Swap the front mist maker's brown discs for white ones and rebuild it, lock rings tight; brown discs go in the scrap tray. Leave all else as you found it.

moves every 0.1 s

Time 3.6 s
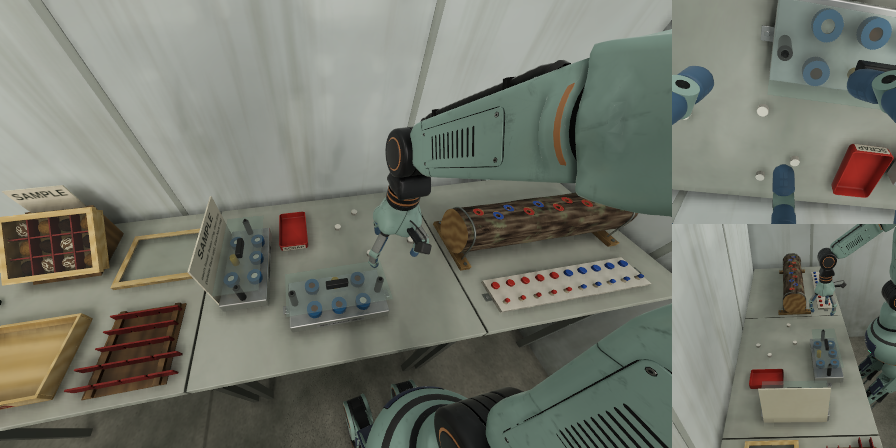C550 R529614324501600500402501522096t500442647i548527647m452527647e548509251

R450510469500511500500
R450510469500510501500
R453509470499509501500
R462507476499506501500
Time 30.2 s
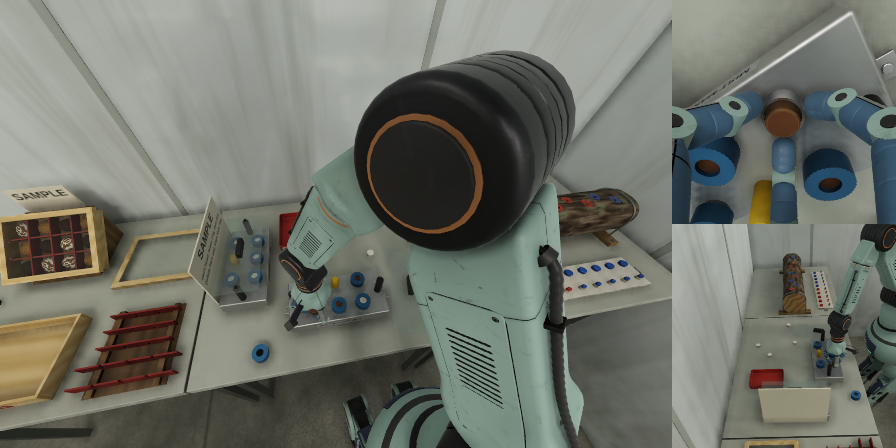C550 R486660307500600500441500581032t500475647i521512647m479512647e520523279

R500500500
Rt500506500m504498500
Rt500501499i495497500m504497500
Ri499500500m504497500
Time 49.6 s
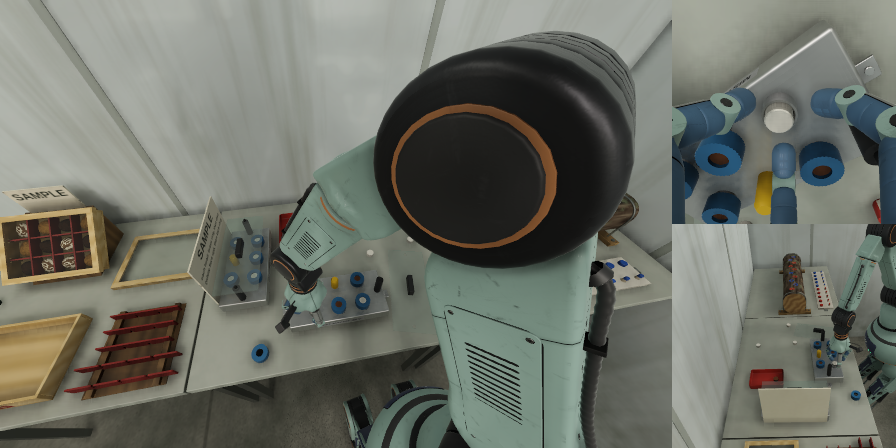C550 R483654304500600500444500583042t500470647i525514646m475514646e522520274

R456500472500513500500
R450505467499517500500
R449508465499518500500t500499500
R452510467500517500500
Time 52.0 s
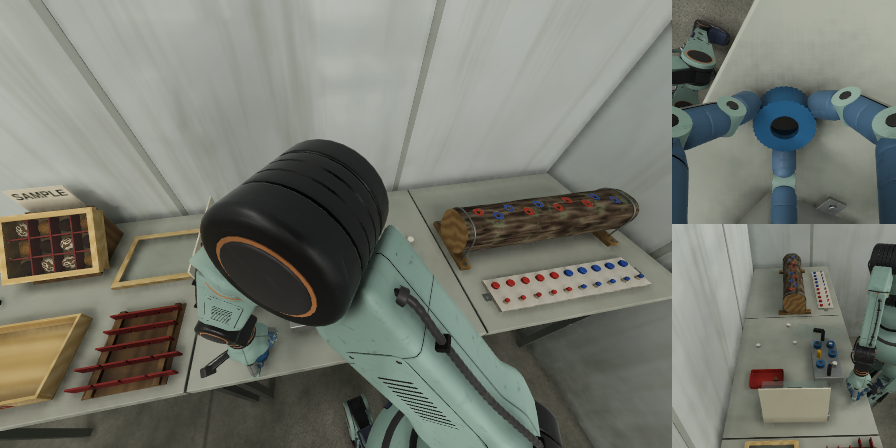C550 R451671283500600500476500597036t500474646i523513646m477514646e495534272

R500491500t500518492
R500483500m522486489
R500480500
R500481499
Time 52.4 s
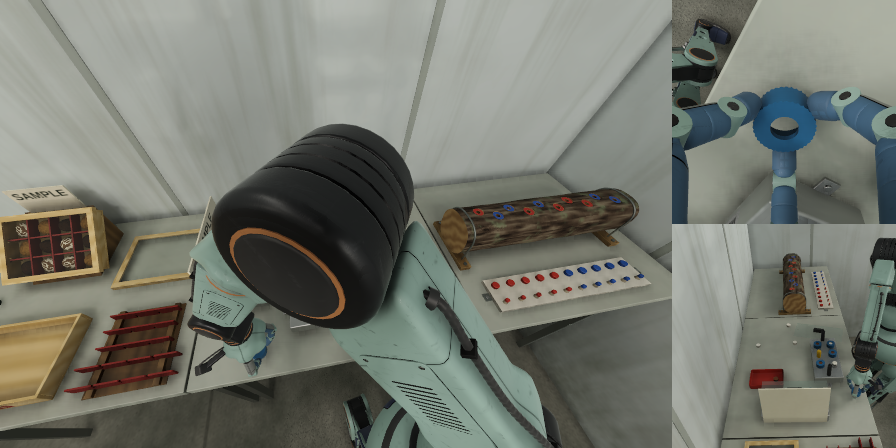C550 R450664283500600500476500597035t500475646i522513645m477514646e498531270

R500488499
hold
hold
hold
R509495507500502500500
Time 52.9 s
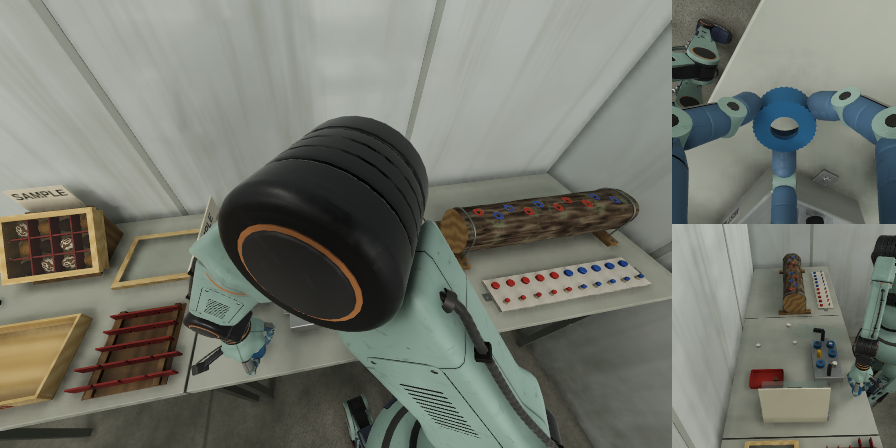C550 R451662283500600500476500597035t500475646i522513645m477514646e500529269

R520488515500505500500
R530482522500509500500
R537478526500513500500
R540476528500515499500
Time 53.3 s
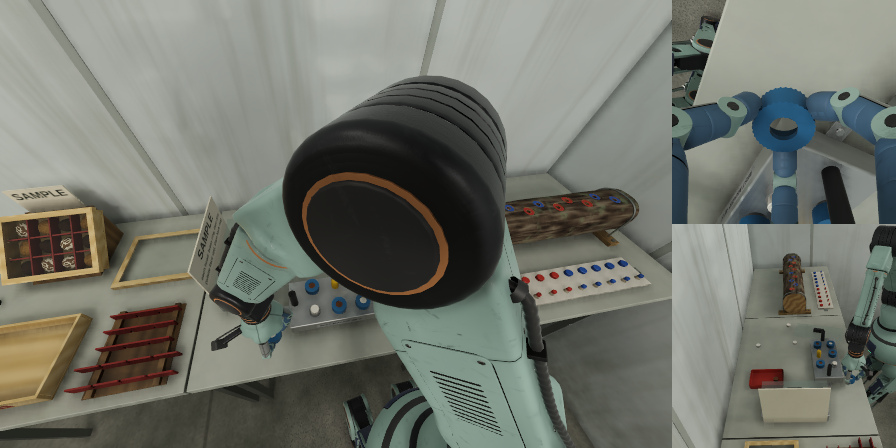C550 R463655291499600500489500599035t500475646i521512645m477515646e512523271

R541476528500515499500m522484487
R541478529500515499500i481489491m521483488
R538482527501513499500i482490491m520482488
R529490521501509499500
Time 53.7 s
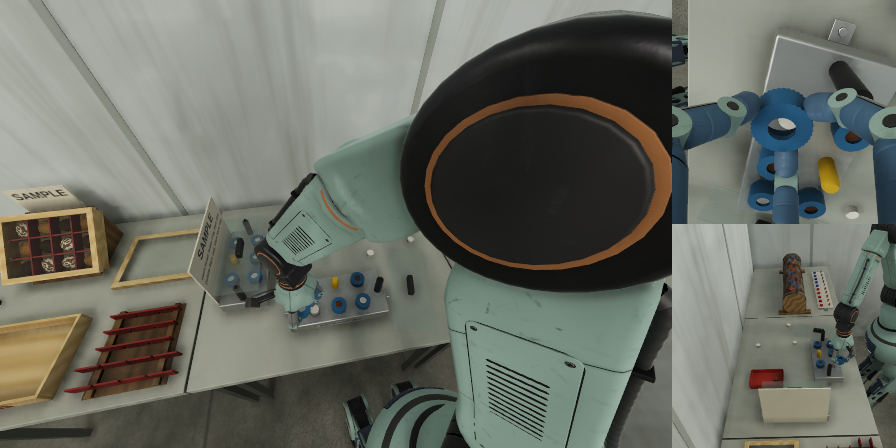C550 R480645304500600500511500599035t500475646i520511645m477515646e526517270

R519498514500505500500
R509502507t500514495i486493494m517484491
R502501502500501499500t500511496i490495496m513486493
Rm512486493
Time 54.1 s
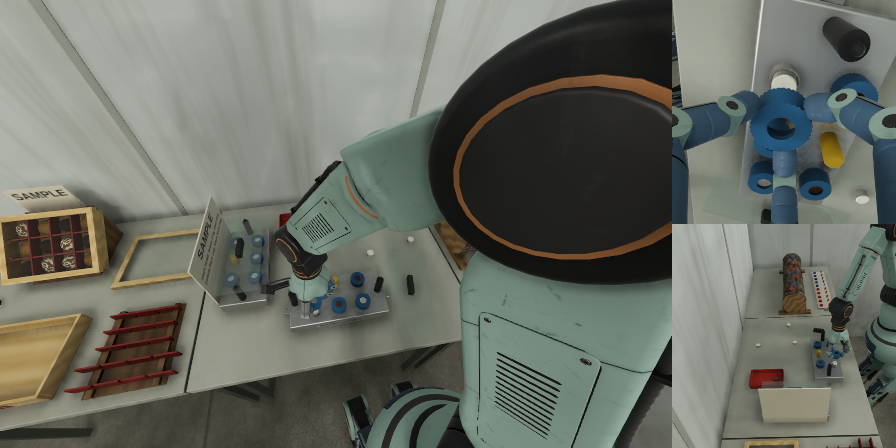C550 R486645307500600499516501599035t500474646i520512645m476514646e528516270

Ri491496496m512487493
R500502500i492496497
R499511501
R499521501
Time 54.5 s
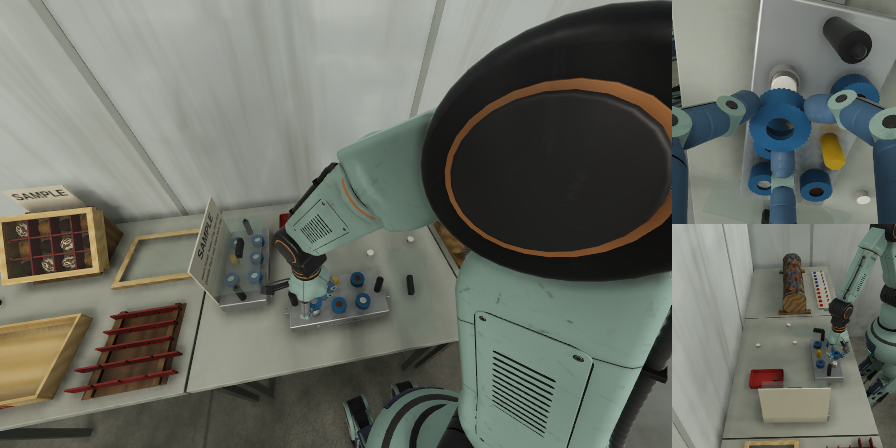C550 R485647308500600500516500599036t500474646i520512645m475513646e527517272

R499524501
R499522500501500500500
R500518500
R500513500i494495497
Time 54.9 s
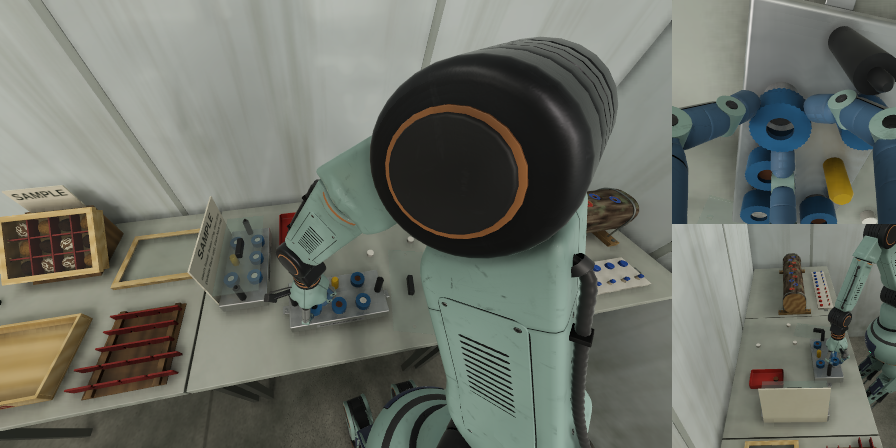C550 R485656308500600500516500599036t500474646i520512645m475513646e522521277

R500508500
R501504500500504500500t499511496i495496498
R502502500500525500500
R502502499500547500500t499513495i492496497m514487493
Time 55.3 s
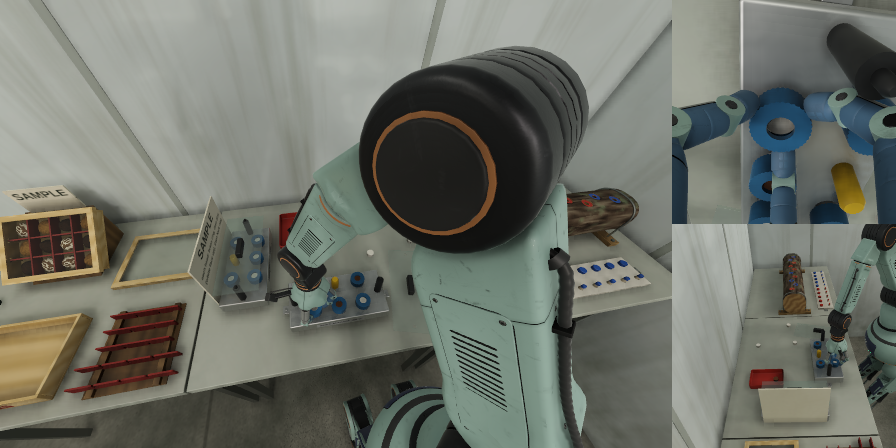C550 R485659308500600500532500595036t500473646i521511645m476514646e521522278

R502502499500557500500t499515494i489495496m515485492
R502502499500557499500t500512496i491495497m513489494
R501502499500549499500t500504499i497498499m504496498
R501502499500535500500t500498500i501500500m499500500
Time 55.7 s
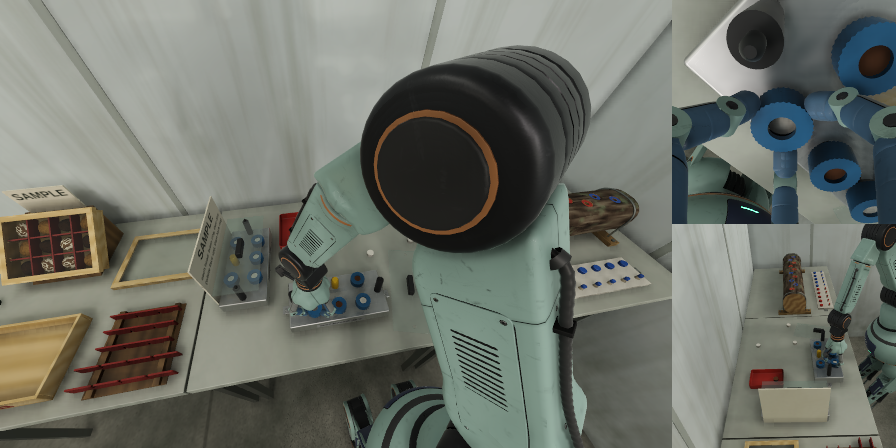C550 R486659308500600500590500544036t500474646i522511646m477515646e521522278

R501501499500506500500t500496500i502502500m496500500
R500501499500478500500t500496500i502502500m496500500
R500501499500467500500
R500500499501468499500i501500500m499500500
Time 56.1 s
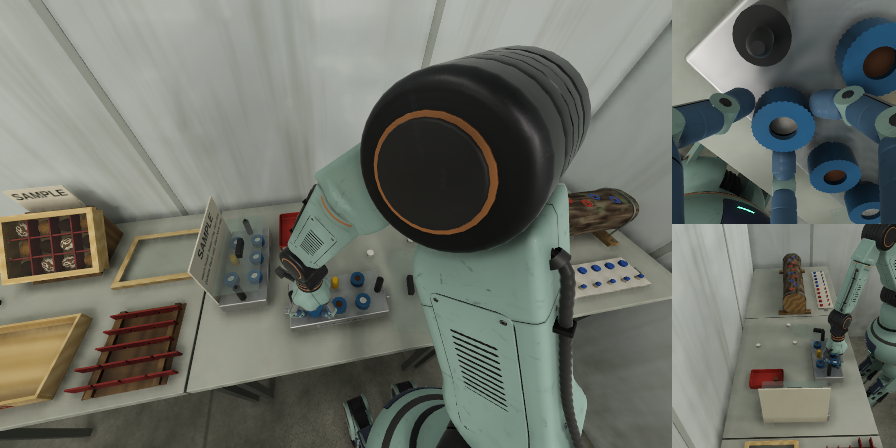C550 R486659307500600500581500558043t500470646i524514646m473515646e521522278

R500497499504480495500m501500500
R500494500509493490500
R500493501511499489500
R500493504510500491500
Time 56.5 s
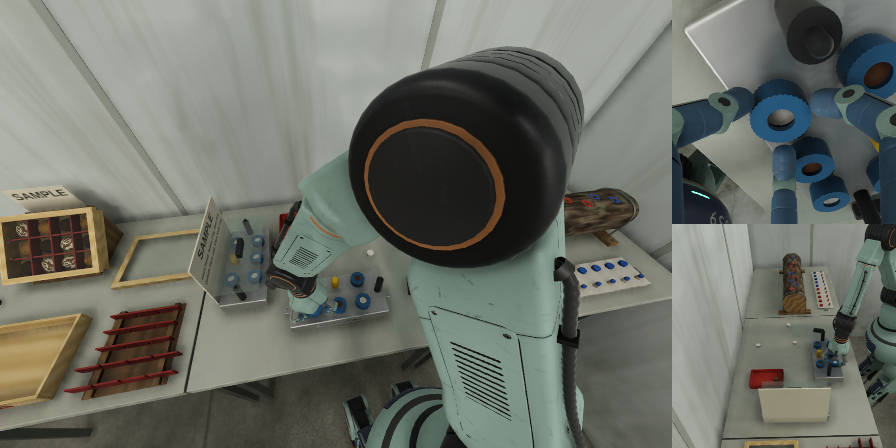C550 R486657307509599509569487571044t500469646i525514646m474515646e518522275

R498495512506500495500
R496497521
R502498524t500505499
R511499522t500507498
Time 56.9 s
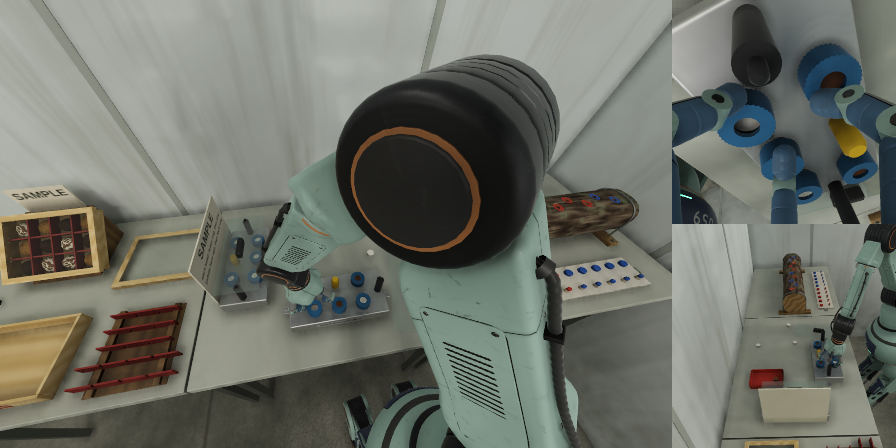C550 R485655315515597516568478570047t500464647i525514646m474515646e517523276

R520499514t500508498
R526500505t500508498
R526500493t500506499
R521499484t500501500i501500500
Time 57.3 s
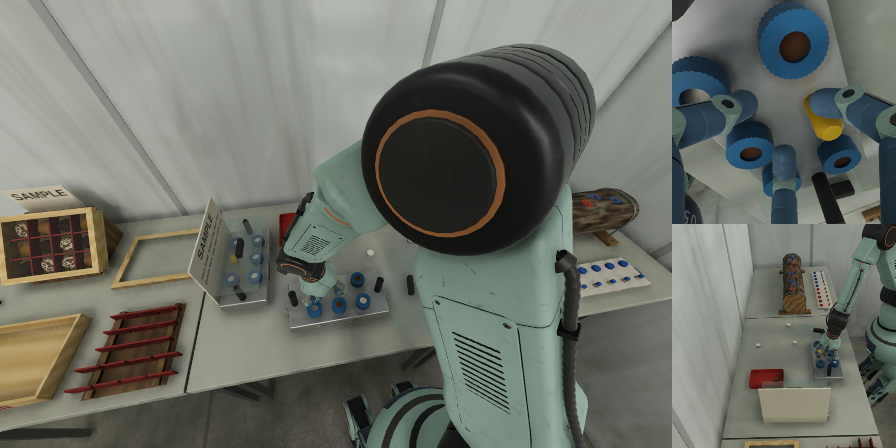C550 R493655318515597516568478570042t500472645i525514646m474515646e522521277

R510500479t500497501i502501500m499500500
R500501477t500496501i502502501m499500501
R489501480t500495501
R481501486t500493502
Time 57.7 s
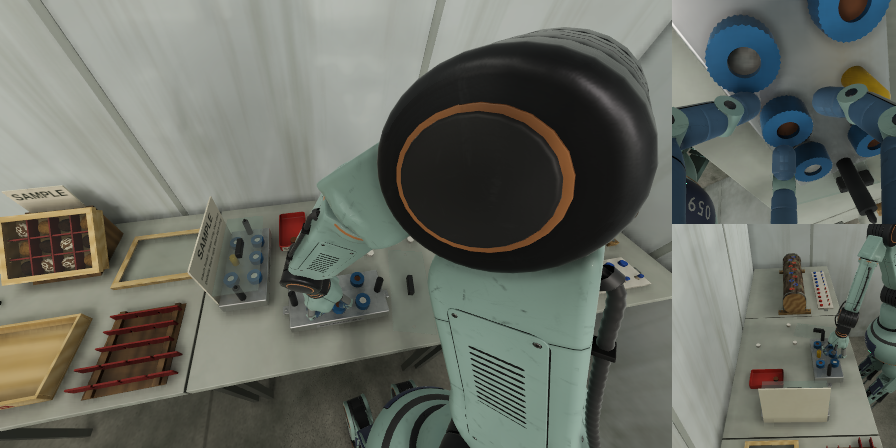C550 R495655309516597516567477570042t500474645i527515646m473516646e522519273

R476501497t500491502
R473501507t500489503
R476502519t500491503
R488504524
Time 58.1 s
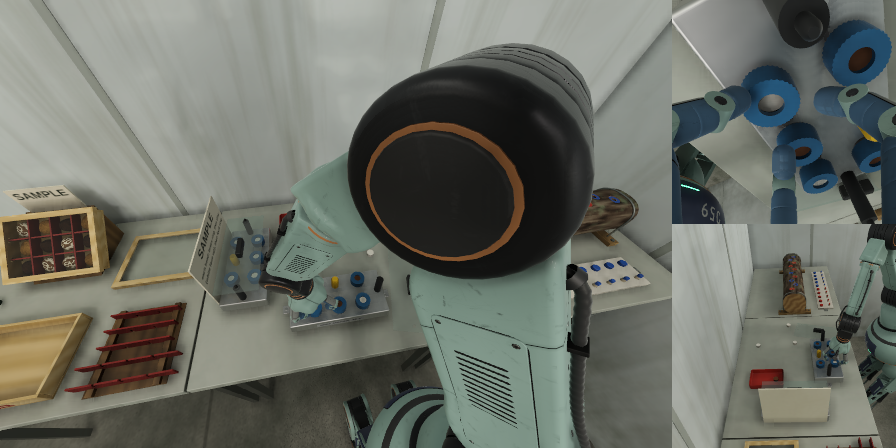C550 R486655310515598516567478571048t500466646i527515647m473516647e518521274

R500503525
R510502522t500501500
R519501515t500505500
R525501507t500508499
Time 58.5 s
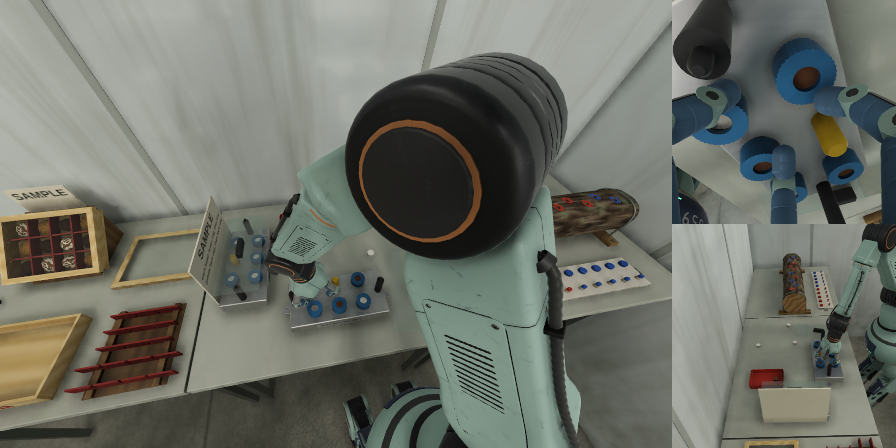C550 R489655319515598516568478570052t500460648i527515647m473516647e519522277

R527501494t500509499
R525500481t500506498
R512500476500499499500
R500501477
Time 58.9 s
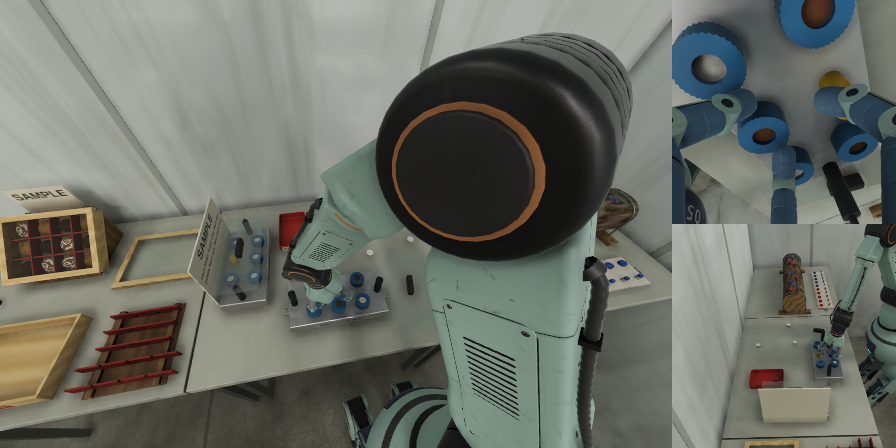C550 R497655314515597517568477570044t500472646i527515647m473516647e522520275

R489501481
R481501486t500494502
R475500496t500492502
R474501506t500489503
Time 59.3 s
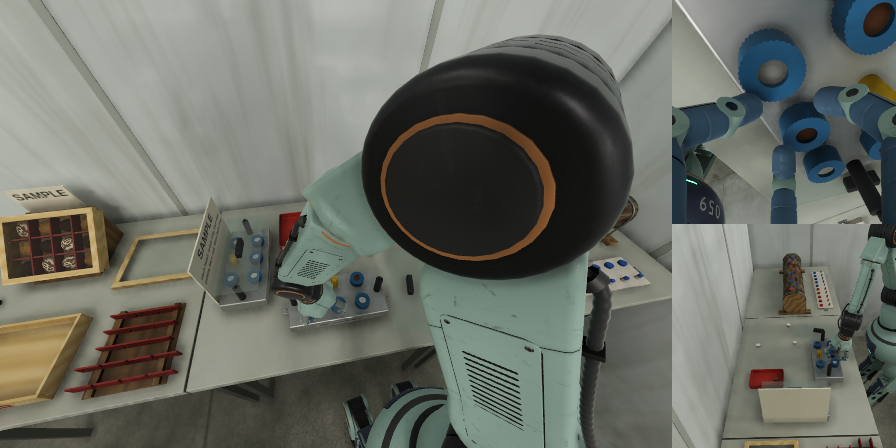C550 R491655307517597516567477571043t500473645i527515647m473516647e519520273

R480502510t500491503
hold
R499503503t500495502
hold
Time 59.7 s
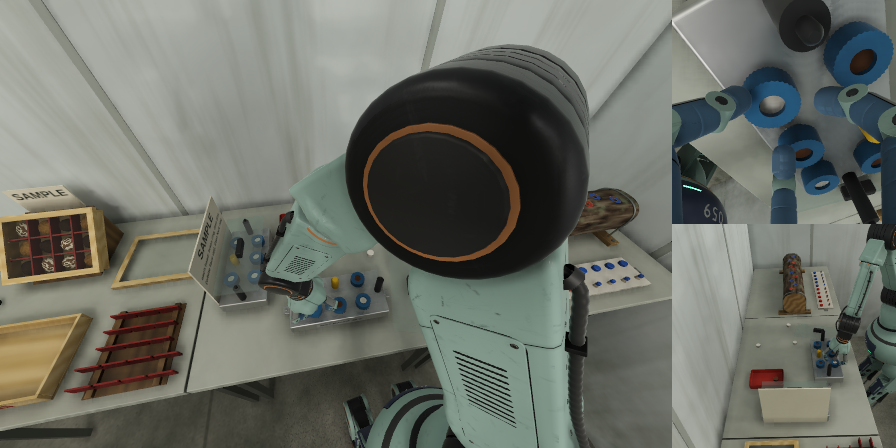C550 R487655308515598516568478570047t500467647i527516647m473515647e518521274

R500503502
R500499502t500497501
R499495501500500500500
R498497499497500502500t500501500
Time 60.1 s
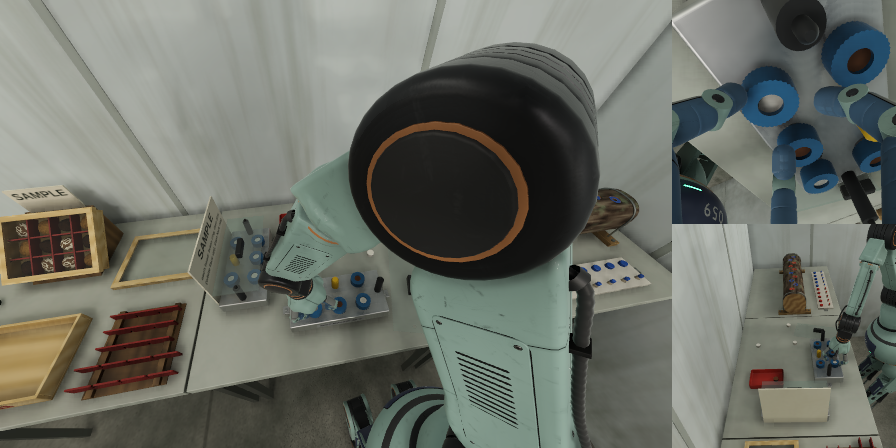C550 R487654308515598516568478570049t500464648i527516647m473515647e519520273

R497502497495500505500t500503500m499500500
R497509498496501505500t500504499i501500500
R499512500497500503500
R501507501502500498500
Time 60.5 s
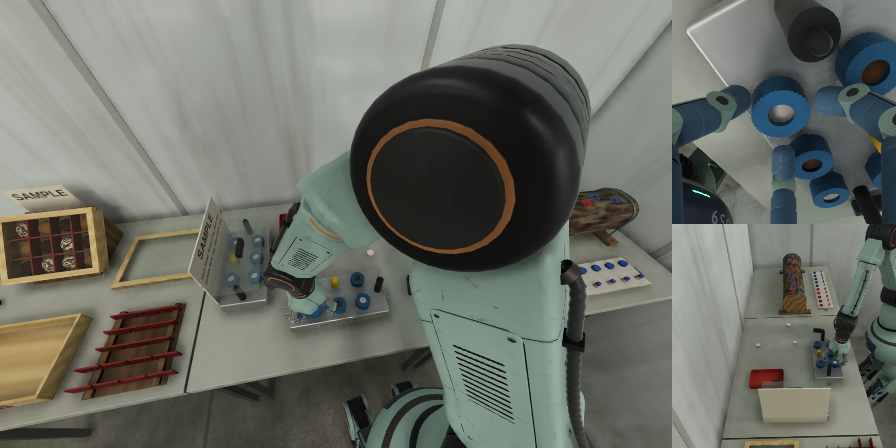C550 R486657307510599510569486571048t500467647i527515647m472515647e519521275

R502499504506500494500
R498496512505500495500
R496496521
R502497524t500504499
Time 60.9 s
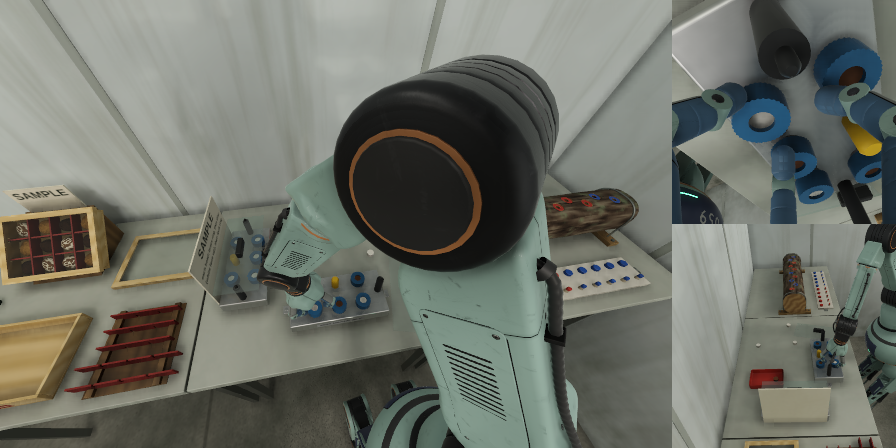C550 R485656311515598516568478570050t500464647i528516647m472516647e517523276

R511499522t500506499
R520499515t500508499
R526500506t500508498
R526500493t500507498
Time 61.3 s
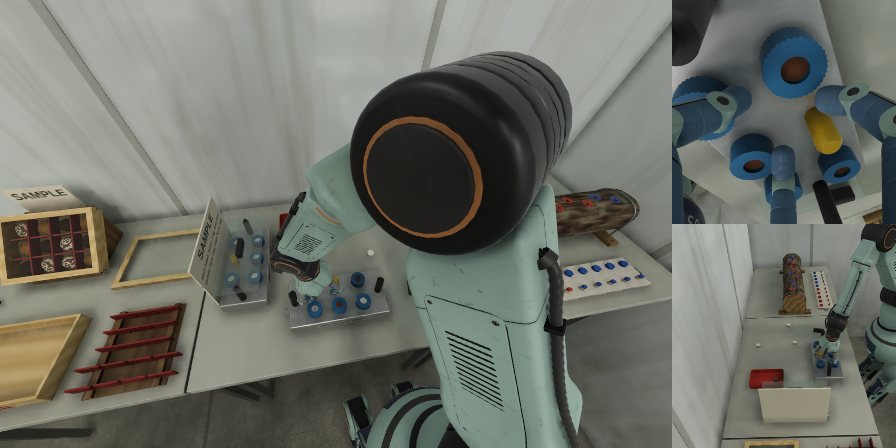C550 R492656319515598516569478569046t500470646i528516647m472516647e520522278

R520499483
R510500479t500499501
R500500478t500497501
R489501481t500495502
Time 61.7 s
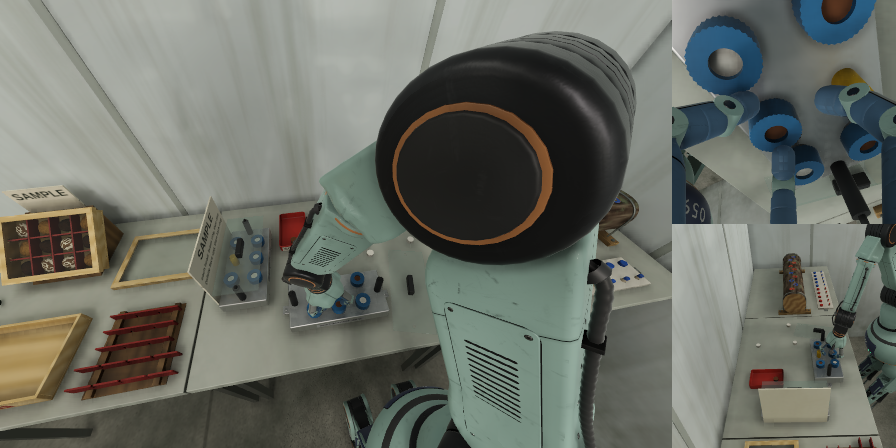C550 R497656311516597516568478570044t500474645i528516647m472516647e522520274

R481500485500498500500t500493502
R474499495497491503500t500491502
R471501503494482505500t500488503
R481506505490473506500t500492502
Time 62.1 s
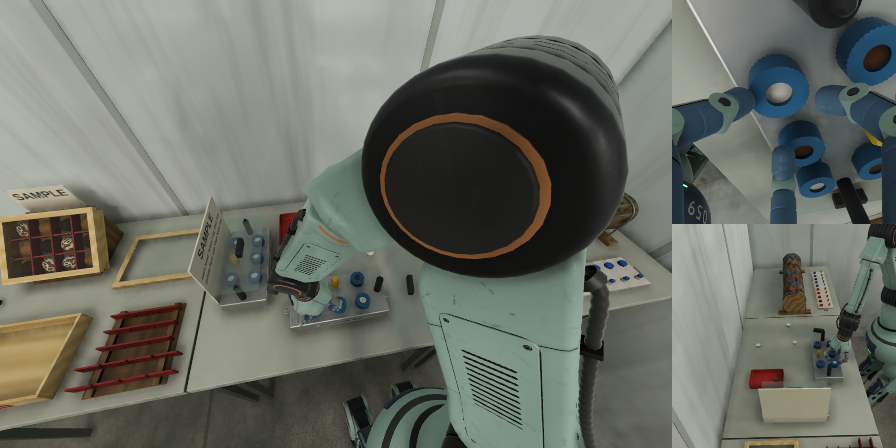C550 R488655307511598514557483580048t500467647i528516647m472516647e520520274

R494511502488468507500t500499501i497499500m502499500
R499509500490469506500t500506499i495498500m505498500
R500505500493475503500t500508499
R500503500496501501500t500508499i497498500m504498500
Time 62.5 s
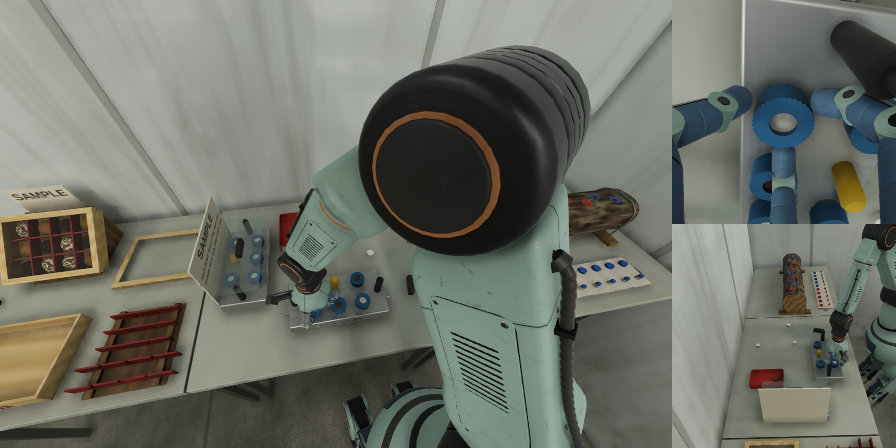C550 R486659307501600501518499598042t500469647i524514647m476514647e520522278

R500502500499534501500t500504499i496497499m504498499
R500501500500553500500t500507497i490494496m510494496
R500500500500558500500t500511496i484492493m515490493
R500500500500558500500t500511496
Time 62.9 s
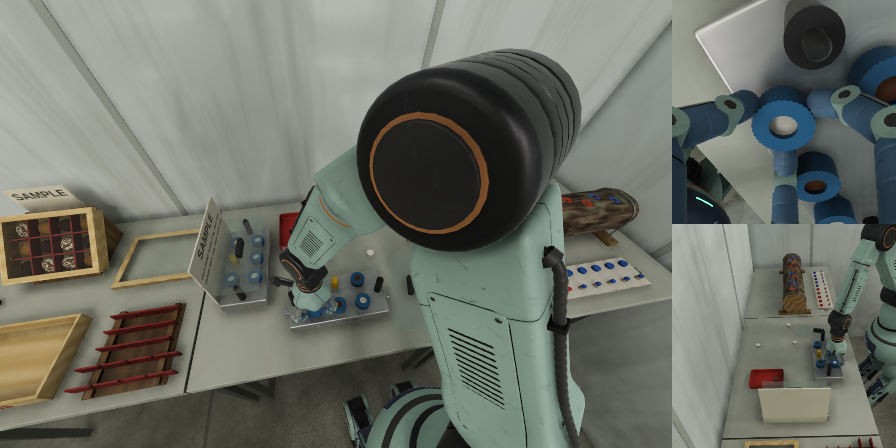C550 R486660307500600500576500566037t500473646i523512646m478514646e520522278

R500499500500558500500t500509497i486493494m513491494
R500499500500552499500t500504499i494497498m506496498
R499500500500541499500t500499500i501500500m499500500
R499500500500507500500t500497500i503502500m498501500
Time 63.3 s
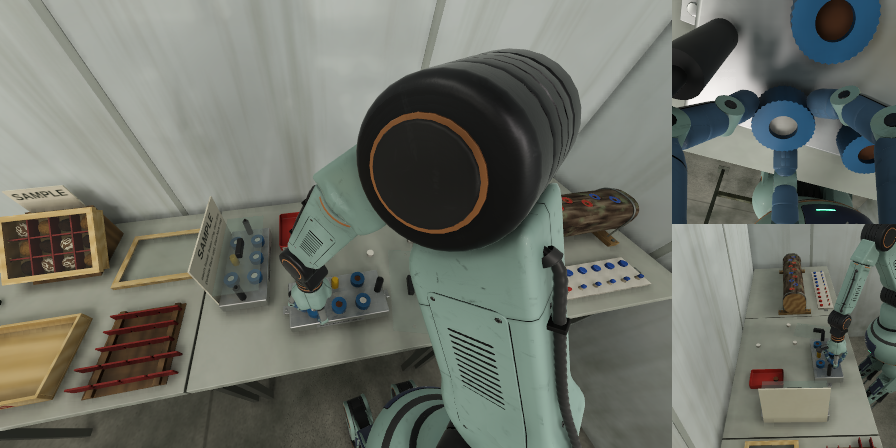C550 R486660307500600500600500496038t500473646i524512647m477515647e520523279

R500500500500469500500t500496500i503502500m497502500
R500500500500448500500
R500500500500441501500i503501500m498501500
R500500500500440501500i502501500m498500500
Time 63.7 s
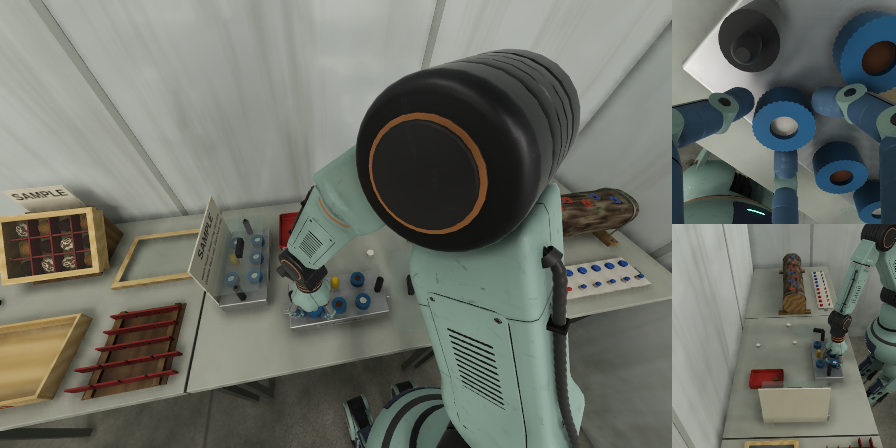C550 R486660307500600500583500556045t500469646i526514647m474516647e520522278

R500500500500441501500t500502500i498499500m501498500
R500500500500450500500t500504500i496498500m504497500
R500500500500460500500t500504500m504497500
R500500500500491500500t500502500i497499499m503498499
